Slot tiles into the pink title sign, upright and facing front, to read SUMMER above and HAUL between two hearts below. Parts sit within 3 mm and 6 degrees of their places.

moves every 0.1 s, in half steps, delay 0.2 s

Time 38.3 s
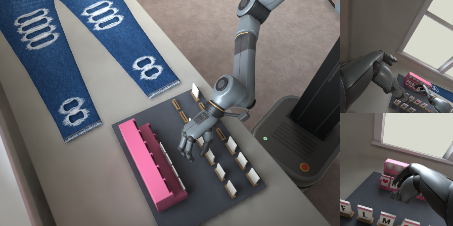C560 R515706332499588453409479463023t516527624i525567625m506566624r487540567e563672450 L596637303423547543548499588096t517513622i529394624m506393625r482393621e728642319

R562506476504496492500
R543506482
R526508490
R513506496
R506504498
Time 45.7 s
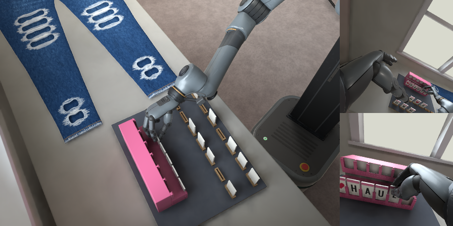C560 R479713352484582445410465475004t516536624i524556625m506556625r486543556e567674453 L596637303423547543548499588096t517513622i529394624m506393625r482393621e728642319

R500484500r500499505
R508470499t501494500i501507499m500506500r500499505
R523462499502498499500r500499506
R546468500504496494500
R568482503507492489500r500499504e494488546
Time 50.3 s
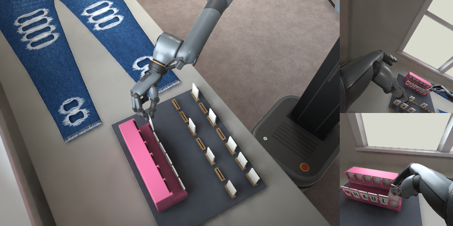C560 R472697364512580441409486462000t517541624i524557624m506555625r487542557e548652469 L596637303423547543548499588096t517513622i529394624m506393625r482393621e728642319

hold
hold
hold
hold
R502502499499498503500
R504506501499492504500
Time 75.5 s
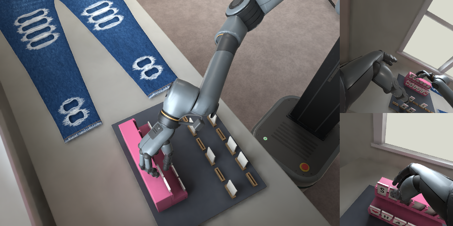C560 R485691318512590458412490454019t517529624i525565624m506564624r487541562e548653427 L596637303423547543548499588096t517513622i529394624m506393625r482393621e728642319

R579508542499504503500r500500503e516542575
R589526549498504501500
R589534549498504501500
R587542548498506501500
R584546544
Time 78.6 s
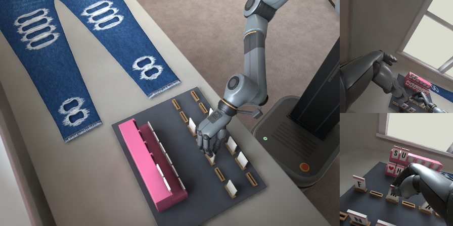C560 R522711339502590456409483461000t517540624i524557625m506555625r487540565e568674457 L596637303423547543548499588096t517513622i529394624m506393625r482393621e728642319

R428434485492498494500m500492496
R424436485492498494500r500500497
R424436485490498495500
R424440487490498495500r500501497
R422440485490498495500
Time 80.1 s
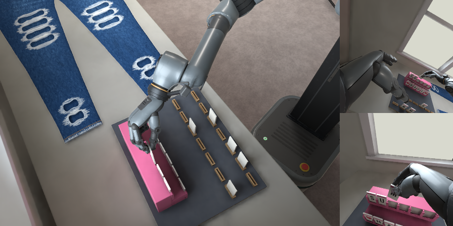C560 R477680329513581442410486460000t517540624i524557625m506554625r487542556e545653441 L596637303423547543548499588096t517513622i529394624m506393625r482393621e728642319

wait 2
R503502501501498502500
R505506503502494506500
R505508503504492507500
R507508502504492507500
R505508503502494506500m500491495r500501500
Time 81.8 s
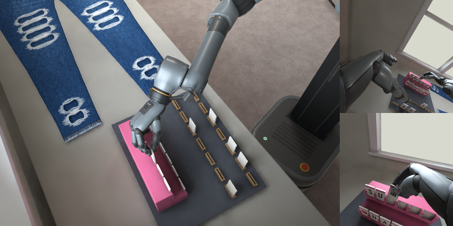C560 R478685329510586450414482452000t517540624i524557625m506554625r486543556e544651440 L596637303423547543548499588096t517513622i529394624m506393625r482393621e728642319

R502504493511500503500
R504506492511498501500
R504504492509498501500
R501504496507500502500
hold
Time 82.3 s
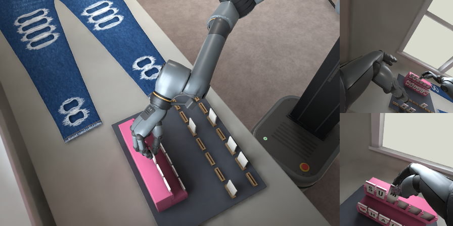C560 R478687328509590458415486450000t517540624i524556625m506554625r486543556e543649436 L596637303423547543548499588096t517513622i529394624m506393625r482393621e728642319

R500500500
hold
Rt501513495m500492496
R500516500t500506498i500497499m500496498
R502536499500498500500t500499500i500501500m500501500
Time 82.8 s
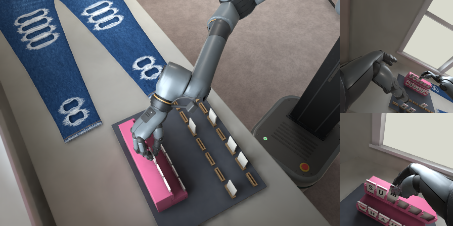C560 R478688327508591460415486450000t517540624i524556625m506554625r486543556e543649436 L596637303423547543548499588096t517513622i529394624m506393625r482393621e728642319

R503540501
R500526500t500499500i500502500m500502500
R498512501t500498500i500502500m500502500
R500502500t500496500i500504500m500504500
R501492502t500490500i501509500m500509500r500498504
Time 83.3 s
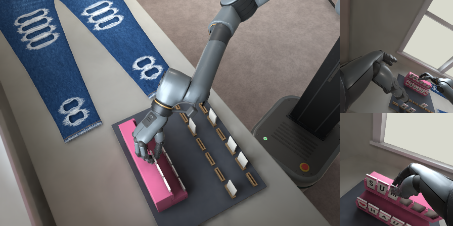C560 R479695327509591461415486449003t517538624i525558625m506556625r486543556e545651435 L596637303423547543548499588096t517513622i529394624m506393625r482393621e728642319

R503482501t500490500m500509500r500499505
R509472503t500493499i500505500r500499505
R523464507500502500500i500501500r500499506
R547476516i500499500r500499505
R573498525498504501500r500499504
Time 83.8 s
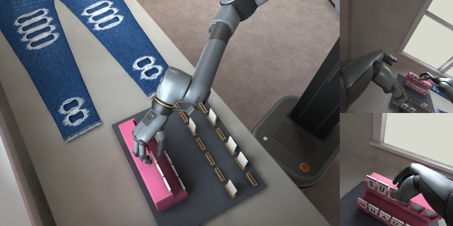C560 R480691328509591461415486449022t517528624i525567625m506566625r487541561e544651438 L596637303423547543548499588096t517513622i529394624m506393625r482393621e728642319

R590516530e525538564
R594524531497504499500r500500501e530538560
R591528529497506499500e534540552
R591530529498506501500
R591530527498506501500
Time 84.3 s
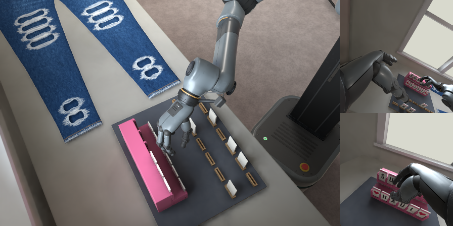C560 R500692335507591459413485453022t517528623i525566625m506566625r487540566e551661453 L596637303423547543548499588096t517513622i529394624m506393625r482393621e728642319

R591532527497506499500
R589532528497506499500
R588534531500506500500
R584534527500504500500e548524533
R578534525498504501500e546520531
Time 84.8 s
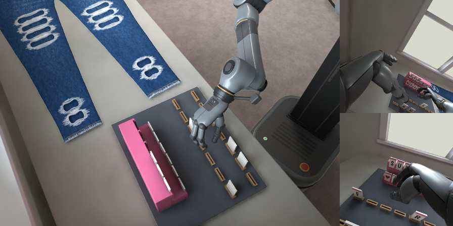C560 R524700343503590456410483459022t517528623i525566625m506566625r487540566e565671463 L596637303423547543548499588096t517513622i529394624m506393625r482393621e728642319

R563530520
R547524514
R530516509
R516512505
R507508502
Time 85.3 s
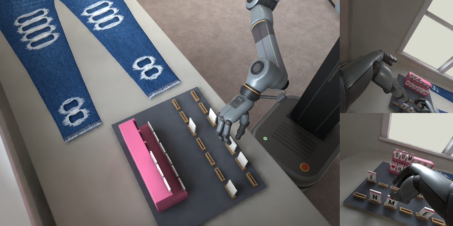C560 R541707348502590456409483461022t517528623i525566625m506566625r487540566e574675469 L596637303423547543548499588096t517513622i529394624m506393625r482393621e728642319

hold
hold
hold
R496514501499500498500t500503500i500496500m500495499
R492528502t500504500i500495500m500494499
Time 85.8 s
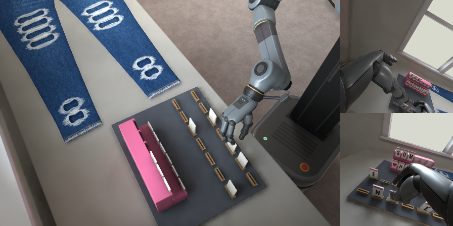C560 R542709349502590456410483461022t517528623i525566625m506566625r487540566e575676469 L596637303423547543548499588096t517513622i529394624m506393625r482393621e728642319

R494532502501500497500i500495500
R498530501t500503500i499495500m500495500
R500522500t500503500i500495500m500496500
R500514500t500503500i499495500m500496500
Rt500503500i499494500m500495500
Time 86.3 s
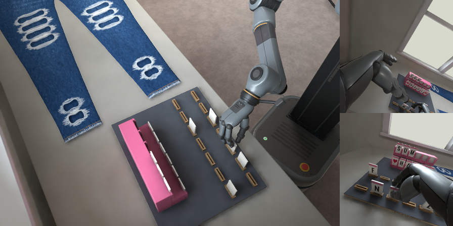C560 R541716349503590456409484461010t517532623i525559625m506559624r487540566e577677469 L596637303423547543548499588096t517513622i529394624m506393625r482393621e728642319

Rt500504500i499494499m500496500
Rm500495500
Rt500504500i500497500
R500492500t500504499i500498499m500498499
R498484501t501509497i500495498m500497498r500500497
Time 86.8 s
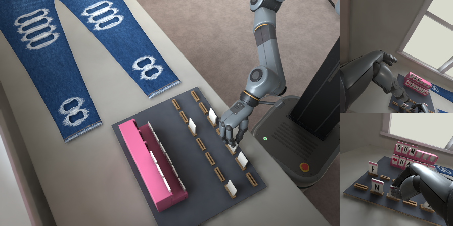C560 R541717349503590456409484461002t517535624i524553625m506553625r487540566e577677469 L596637303423547543548499588096t517513622i529394624m506393625r482393621e728642319

R487470500t502514495i499493497m500494496e482490502
R472458497497500499500t502513495r500500497e471484501
R449452493t502513495i499491497m500493497r500500497e461480496
R430450491497498499500r500500497e453474492
R421448490495498497500m500494498e451472491
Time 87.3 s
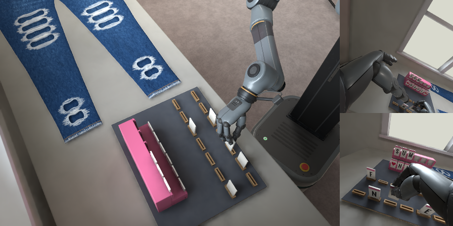C560 R535708348504589455409484461000t517537623i524553625m506553624r487540563e571674469 L596637303423547543548499588096t517513622i529394624m506393625r482393621e728642319

R419448488493498498500i499492497r500500497e453470490
R419450488493498498500
R417452491492498496500
R415454492492498496500m500495497r500501498
R415454490493498498500
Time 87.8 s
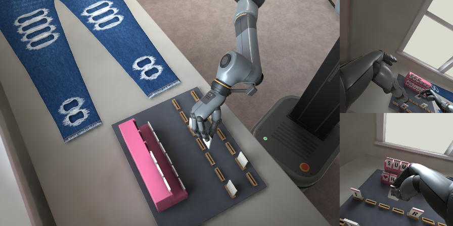C560 R514695345507586450410485460000t517537623i524552625m506552624r487540559e559666466 L596637303423547543548499588096t517513622i529394624m506393625r482393621e728642319

R415456490493498498500
R415458490495498497500r500501499
R415462490495498497500
R412462488493500498500
R417470489495500497500
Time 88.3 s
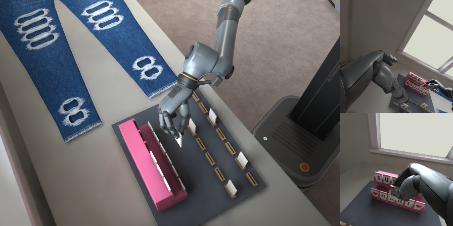C560 R491683342511583446410485458000t517537623i524552625m506552624r487542557e548656459 L596637303423547543548499588096t517513622i529394624m506393625r482393621e728642319

R422478492496500499500e470460466
R439492492e479472469
R456502495498500501500
R480510496
R492508501
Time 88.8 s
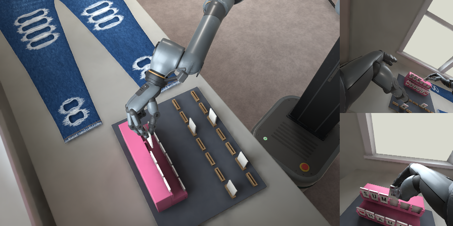C560 R473679339513581443410485458000t517537623i524552625m506552624r487542557e542648451 L596637303423547543548499588096t517513622i529394624m506393625r482393621e728642319

R498506501
hold
hold
hold
hold
R503502501
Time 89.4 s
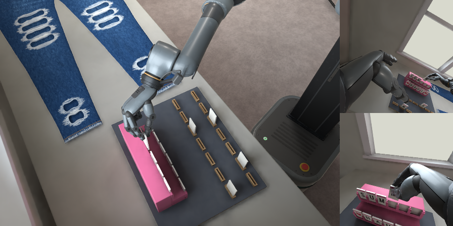C560 R472681339513581443410485459000t517537623i524552625m506552624r487542557e542648450 L596637303423547543548499588096t517513622i529394624m506393625r482393621e728642319

R503508501499502498500
R502510499499504496500
R502512499499504496500
R503512501
R503512501499502498500
R500510500
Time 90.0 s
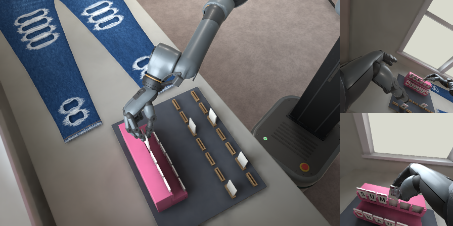C560 R473683339513580442409486461000t517537623i524552625m506552624r487542557e543649450 L596637303423547543548499588096t517513622i529394624m506393625r482393621e728642319

R496508501
R494504502
R496504501501500502500
R497504499503500503500
R501506497508500504500
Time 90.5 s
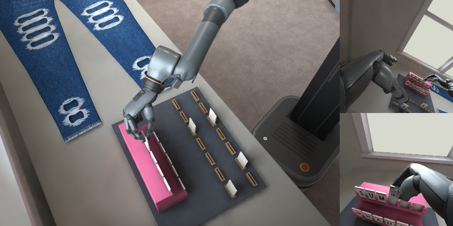C560 R472685339513580442409486461000t517537623i524552625m506552624r487542557e543650449 L596637303423547543548499588096t517513622i529394624m506393625r482393621e728642319

R503506495510498505500
R502508493511498503500
R502506493511498503500
R504506492511498503500
R504506492509498501500
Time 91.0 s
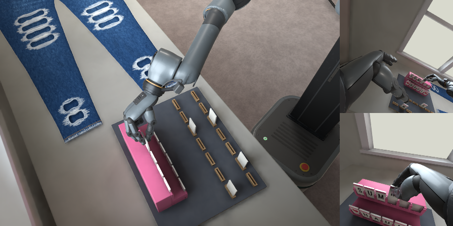C560 R472687338511585449410487459000t517537623i524552625m506552624r487542557e542649446 L596637303423547543548499588096t517513622i529394624m506393625r482393621e728642319

R502504493509500501500
R503504495509500501500
R503502497507500502500
hold
hold
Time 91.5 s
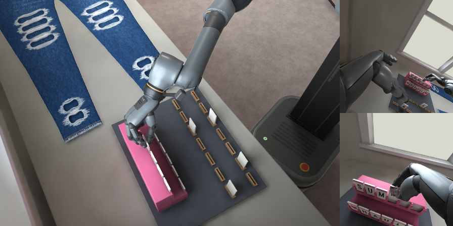C560 R473689337510589456410489458000t517537623i524552625m506552624r487542557e542648443 L596637303423547543548499588096t517513622i529394624m506393625r482393621e728642319

R500504500t501513496m500496498r500501499
R500522500t500506498i500496498m500498499
R500538500t500499500i500501500m500500499r500499500
R500536500500498500500m500501500r500499501
R500522500t500499500i500502500m500502500
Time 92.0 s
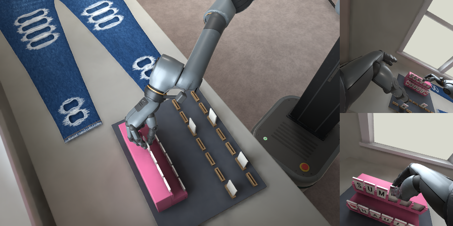C560 R473693337510589456410489457000t516536623i524552625m506553624r486543556e543650442 L596637303423547543548499588096t517513622i529394624m506393625r482393621e728642319

Rt500498500i500502500m500502500
Rt500497500i500503500m500503500
R501490502t500491500i501512500m500511500r500499504
R503478501t500493500r500499505
R508464506t500496501m500509501r500499505
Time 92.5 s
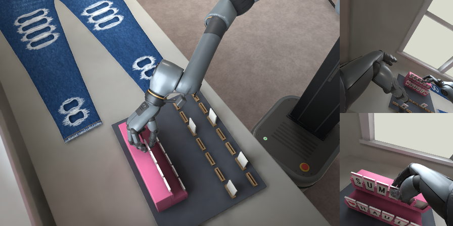C560 R473695337510589456411489457010t517531623i524557625m506557624r487542558e543650442 L596637303423547543548499588096t517513622i529394624m506393625r482393621e728642319

R520458517r500499506
R547474535500502500500t500501500
R569496551e514514584
R580514558501502502500e524518589
R579520556r500500501
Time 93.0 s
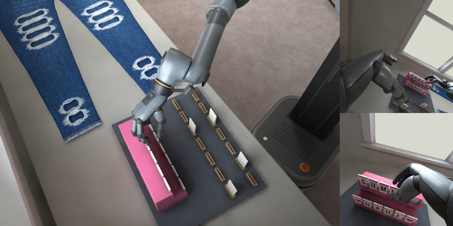C560 R482689343509589456410489458022t517528624i525566625m506566625r487540566e544651455 L596637303423547543548499588096t517513622i529394624m506393625r482393621e728642319

R581528556501500502500
R581530556
R581534556499502503500
R579534555
R579536555500502500500e551516561
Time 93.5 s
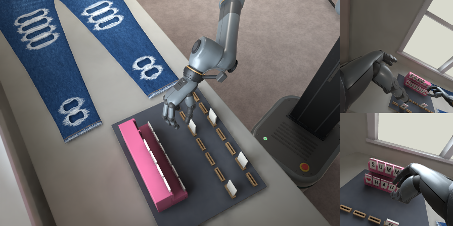C560 R503695359506590456410486459022t517528623i525566625m506566625r487540567e555657475 L596637303423547543548499588096t517513622i529394624m506393625r482393621e728642319

R574536554501502502500e553512559
R571538551
R565534544
R549528535500500500500
R535524524
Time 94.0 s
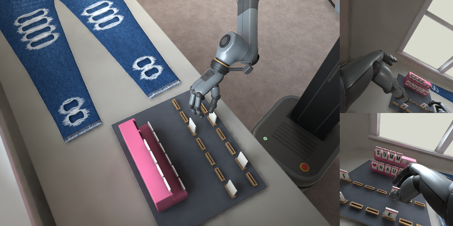C560 R522704372503590456409484461022t517528623i525566625m506566625r487540567e570661490 L596637303423547543548499588096t517513622i529394624m506393625r482393621e728642319

R521516514
R511510507
R503506503
hold
hold
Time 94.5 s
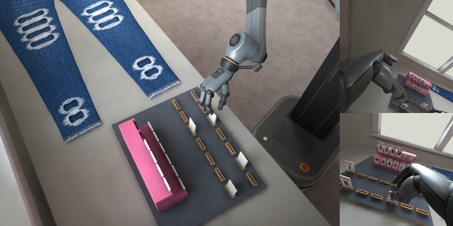C560 R528708376503590456409484461022t517528623i525566625m506566625r487540567e576663493 L596637303423547543548499588096t517513622i529394624m506393625r482393621e728642319

hold
R498514501499500498500t500504500i499495500m500494500
R496528501
R498534501t500504500i499494500m500494500
R500532500t500504500i499494499m500494499
R500524500t500504500i499494500m500494500e501504496
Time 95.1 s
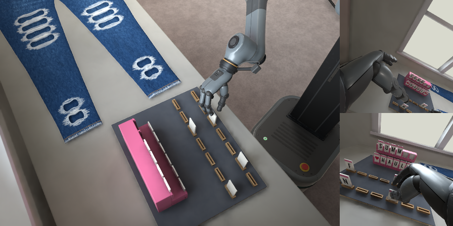C560 R527712376504590456409485461014t517531623i525562625m506561625r487540567e577664492 L596637303423547543548499588096t517513622i529394624m506393625r482393621e728642319

R500514500t500504500i500495500m500494500e497498497
Rt500504500i500496500m500495500e497500499
Rt500504500i500495500m500496500
R500500500t500501500i500499500m500498499
R500500500t501506498i500497499m500496498r500500498
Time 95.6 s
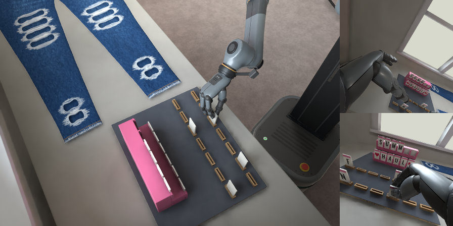C560 R527717376504590456409485461002t517536624i524555625m506554625r487540567e577665491 L596637303423547543548499588096t517513622i529394624m506393625r482393621e728642319

R500494500t502512495i500495497m500494496r500500497
R500482500t502514495i500494497m500493496
R495464497t501514495i499493497m500492496r500500497
R486450494499500498500r500500497
R465440484497498499500
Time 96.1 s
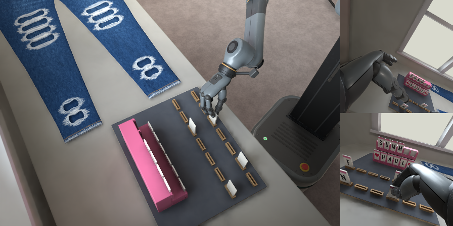C560 R527714376504589456409485461000t517537623i524553624m506553624r487540564e576664492 L596637303423547543548499588096t517513622i529394624m506393625r482393621e728642319

R441436475497498497500r500500497
R424434468495498497500
R415438464493498498500
R412444461491498497500r500501498e440464463
R409446460491498497500e440464456
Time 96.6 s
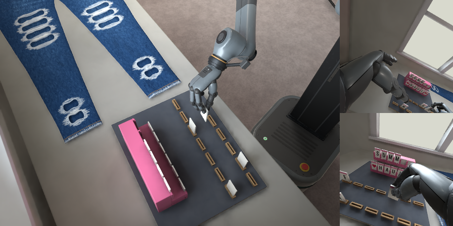C560 R514698370507588453410485460000t517537623i524553624m506552624r487540560e562656487 L596637303423547543548499588096t517513622i529394624m506393625r482393621e728642319

R406452461491498497500e445468453
R405456459491498497500r500501498e449470447
R404460457493500498500e453472439
R404464457493500498500
R412474461493498498500
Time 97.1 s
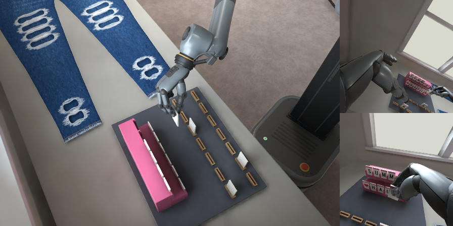C560 R489685359511583446410485459000t517537623i524553624m506552624r487542557e547647474 L596637303423547543548499588096t517513622i529394624m506393625r482393621e728642319

R424482466
R441494475498500501500
R461504483
R480510490
R490510495
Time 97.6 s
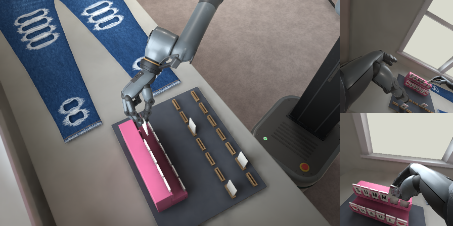C560 R469679350513581443410485459000t517537623i524553624m506552624r487542557e540642459 L596637303423547543548499588096t517513622i529394624m506393625r482393621e728642319

hold
hold
hold
hold
hold
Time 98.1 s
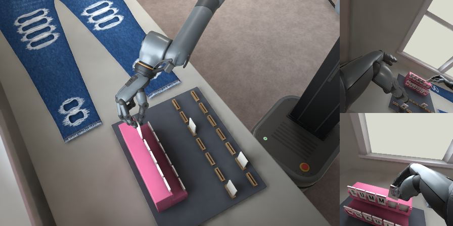C560 R467681349512581443410485459000t517537623i524553624m506552624r487542557e540642457 L596637303423547543548499588096t517513622i529394624m506393625r482393621e728642319

R503504501
R503508501
R503510501499498498500
R503510503
R503510503502498499500
R503510501
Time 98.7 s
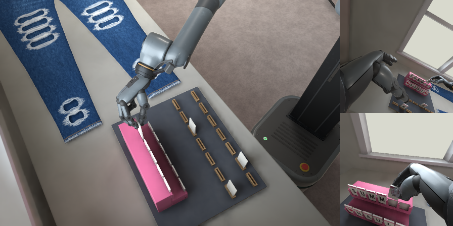C560 R467683349514581443410485458000t517537623i524553624m506552624r487542557e540643457 L596637303423547543548499588096t517513622i529394624m506393625r482393621e728642319

R500510500
R498508501
R494504502
R494504500503500501500
R497506499505500503500
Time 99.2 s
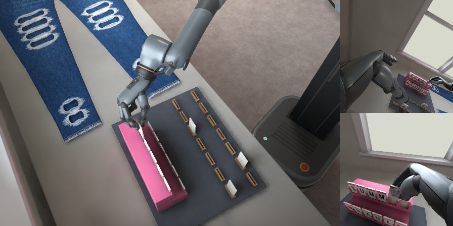C560 R467685349514581443411486457000t517537623i524553624m506552624r487542557e540643456 L596637303423547543548499588096t517513622i529394624m506393625r482393621e728642319

R501506496508498504500
R503506495508498506500
R504506492509500503500
R504506492511500503500
R502504493511498503500
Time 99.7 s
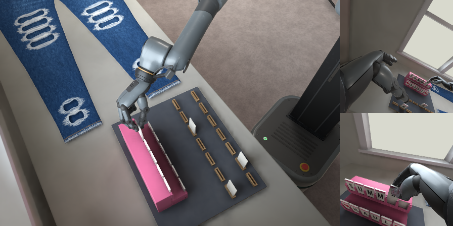C560 R467687348512585449411486456000t517537623i524553624m506552624r487542557e540643454 L596637303423547543548499588096t517513622i529394624m506393625r482393621e728642319

R503506495511498503500
R502504493511498501500
R502504493509498501500
hold
R502502499
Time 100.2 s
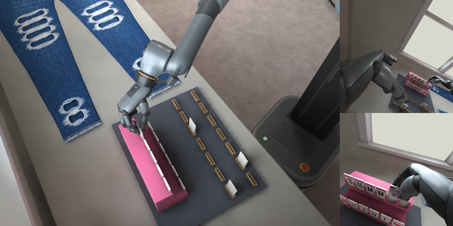C560 R468689347511590458412489453000t517537623i524553624m506552624r487542557e539642450 L596637303423547543548499588096t517513622i529394624m506393625r482393621e728642319

hold
hold
R500520500t501510497i500495498m500496498r500501500
R500538500t500503499i500499499m500499499r500501500
R500538500t500499500i500501500m500501500r500499500
